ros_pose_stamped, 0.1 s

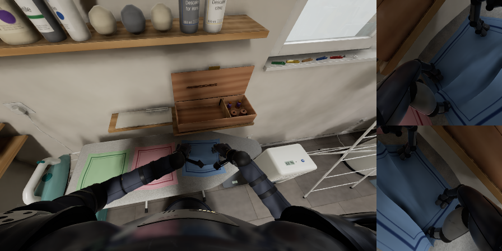R 407 -171 894, 0 1 -100, 94 35 1, 48, tips 15 15 124, 24 78 125, 6 78 125, -10 40 66, -22 39 59. L 409 10 894, 0 0 -100, -97 25 0, 47, tips 15 -15 124, 24 -78 125, 6 -78 125, -10 -40 66, -22 -39 60. Base. Head 0 54. Camera 122 1 1602, 58 0 -81, 0 -100 0
right_pose: {position: {x: 0.4074, y: -0.1707, z: 0.8943}, orientation: {x: 0.568, y: 0.823, z: 0.003, w: 0.000}}
right_gripper: {position: 0.0484}
right_thumb: {thumb_x: 0.0150, thumb_y: 0.0147, thumb_z: 0.1244}
right_index: {index_x: 0.0236, index_y: 0.0781, index_z: 0.1252}
right_middle: {middle_x: 0.0065, middle_y: 0.0782, middle_z: 0.1253}
right_ring: {ring_x: -0.0095, ring_y: 0.0402, ring_z: 0.0660}
right_little: {little_x: -0.0216, little_y: 0.0394, little_z: 0.0591}
left_pose: {position: {x: 0.4087, y: 0.0095, z: 0.8940}, orientation: {x: -0.614, y: 0.789, z: -0.001, w: 0.001}}
left_gripper: {position: 0.0474}
left_thumb: {thumb_x: 0.0152, thumb_y: -0.0154, thumb_z: 0.1242}
left_index: {index_x: 0.0236, index_y: -0.0776, index_z: 0.1253}
left_middle: {middle_x: 0.0062, middle_y: -0.0780, middle_z: 0.1251}
left_ring: {ring_x: -0.0095, ring_y: -0.0404, ring_z: 0.0658}
left_little: {little_x: -0.0217, little_y: -0.0394, little_z: 0.0596}
base: {forward: 0.0000, left: 0.0000, turn_left: 0.000}
head: {pan: 0.000, tilt: 0.949}

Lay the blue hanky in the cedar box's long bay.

right_pose: {position: {x: 0.4075, y: -0.1710, z: 0.8927}, orientation: {x: 0.568, y: 0.823, z: 0.003, w: 0.000}}
right_gripper: {position: 0.0414}
right_thumb: {thumb_x: 0.0149, thumb_y: 0.0198, thumb_z: 0.1243}
right_index: {index_x: 0.0236, index_y: 0.0731, index_z: 0.1252}
right_middle: {middle_x: 0.0064, middle_y: 0.0732, middle_z: 0.1253}
right_ring: {ring_x: -0.0095, ring_y: 0.0402, ring_z: 0.0661}
right_little: {little_x: -0.0213, little_y: 0.0395, little_z: 0.0583}
left_pose: {position: {x: 0.4087, y: 0.0095, z: 0.8924}, orientation: {x: -0.614, y: 0.789, z: 0.000, w: 0.000}}
left_gripper: {position: 0.0409}
left_thumb: {thumb_x: 0.0152, thumb_y: -0.0203, thumb_z: 0.1242}
left_index: {index_x: 0.0236, index_y: -0.0726, index_z: 0.1253}
left_middle: {middle_x: 0.0062, middle_y: -0.0730, middle_z: 0.1251}
left_ring: {ring_x: -0.0095, ring_y: -0.0403, ring_z: 0.0651}
left_little: {little_x: -0.0216, little_y: -0.0394, little_z: 0.0597}
base: {forward: -0.0001, left: 0.0000, turn_left: 0.000}
